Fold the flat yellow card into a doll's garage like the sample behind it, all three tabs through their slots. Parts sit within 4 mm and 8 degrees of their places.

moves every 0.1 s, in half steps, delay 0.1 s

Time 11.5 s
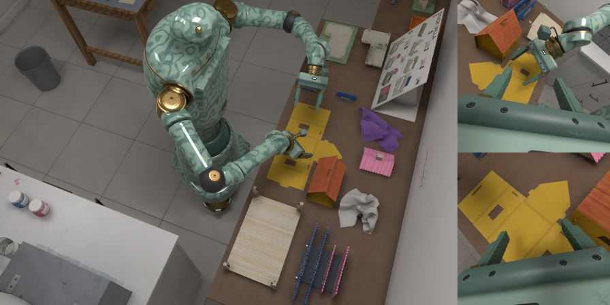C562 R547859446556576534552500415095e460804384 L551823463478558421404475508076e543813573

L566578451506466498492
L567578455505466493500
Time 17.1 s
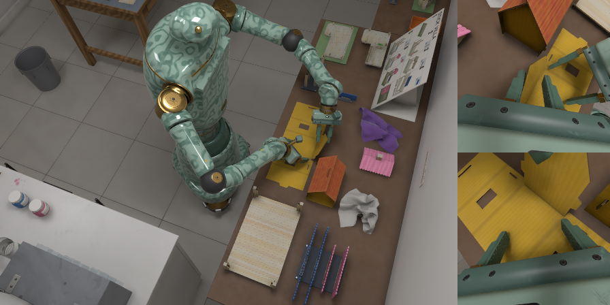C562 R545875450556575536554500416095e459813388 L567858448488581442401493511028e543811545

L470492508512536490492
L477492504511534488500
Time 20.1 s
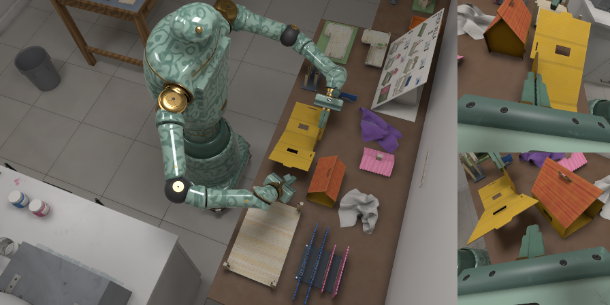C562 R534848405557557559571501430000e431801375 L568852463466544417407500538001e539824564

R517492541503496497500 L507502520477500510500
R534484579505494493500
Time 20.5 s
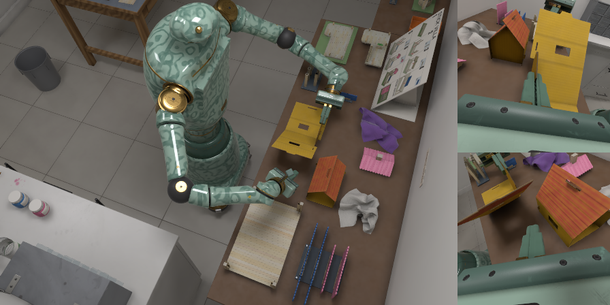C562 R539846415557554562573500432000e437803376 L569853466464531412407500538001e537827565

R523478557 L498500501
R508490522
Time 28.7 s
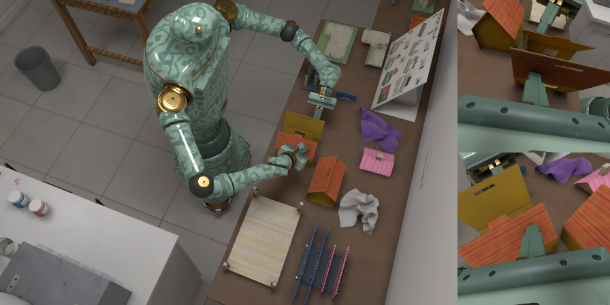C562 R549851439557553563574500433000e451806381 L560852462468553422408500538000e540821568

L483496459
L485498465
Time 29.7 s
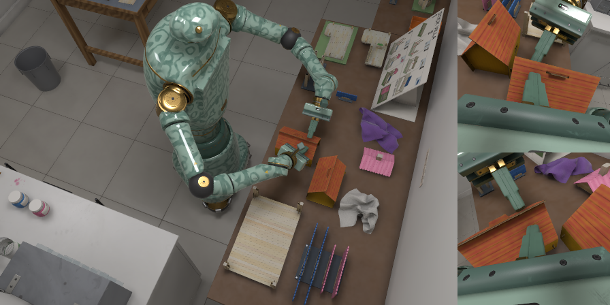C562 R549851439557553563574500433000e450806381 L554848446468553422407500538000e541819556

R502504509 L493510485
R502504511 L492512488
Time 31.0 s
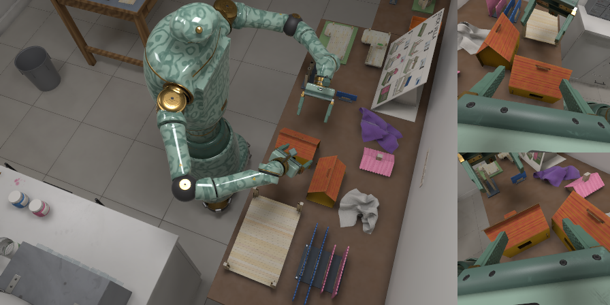C562 R536834424557553563574500433109e432796374 L555830464468553421407500538109e543812575

R483486493
hold
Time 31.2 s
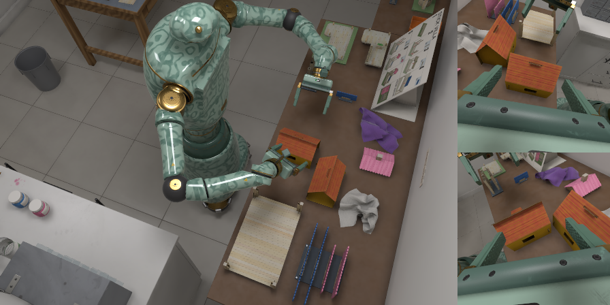C562 R532831422557553563574500433109e430796374 L553827468468553421407500538109e543812577

hold
hold
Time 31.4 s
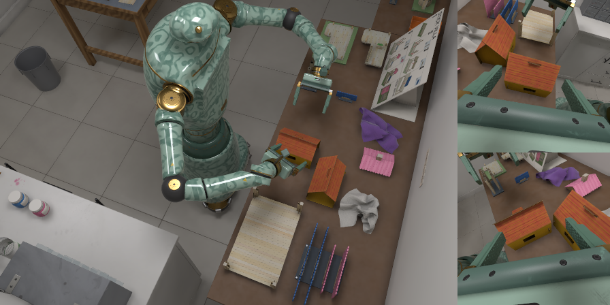C562 R533831422557553563574500433109e430796374 L553828468468553421408500538109e543812577

hold
hold
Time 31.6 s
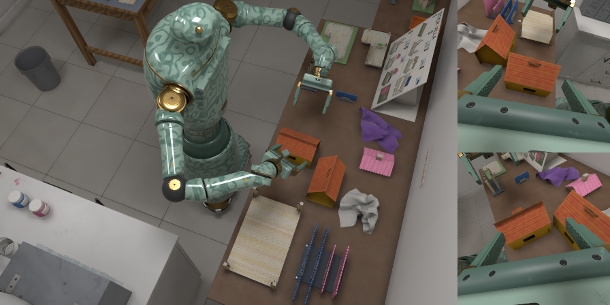C562 R533831422557553563574500433109e430796374 L553828468468553421408500538109e543812577

hold
hold
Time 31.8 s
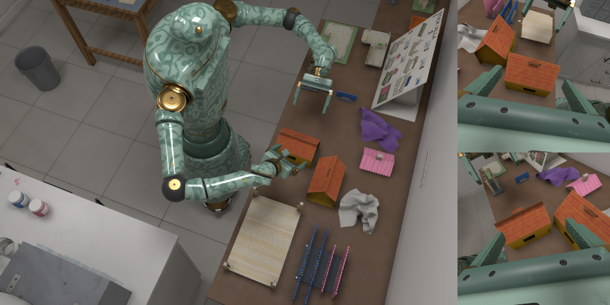C562 R533831422557553563574500433109e430796374 L553828468468553421408500538109e543812577

hold
hold
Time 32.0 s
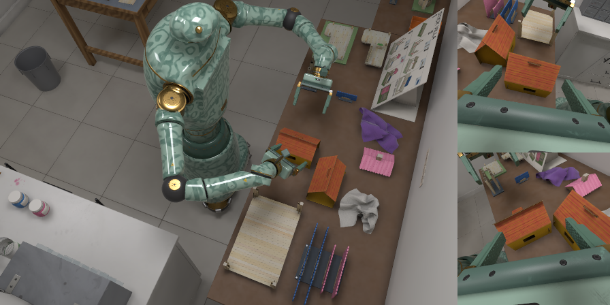C562 R533831422557553563574500433109e430796374 L553828468468553421408500538109e543812577

hold
hold
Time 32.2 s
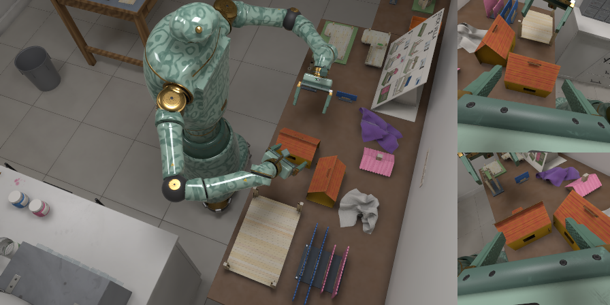C562 R533831422557553563574500433109e430796374 L553828468468553421408500538109e543812577

hold
hold
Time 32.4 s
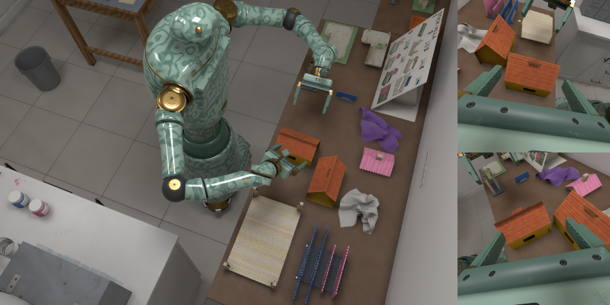C562 R533831422557553563574500433109e430796374 L553828468468553421408500538109e543812577

done
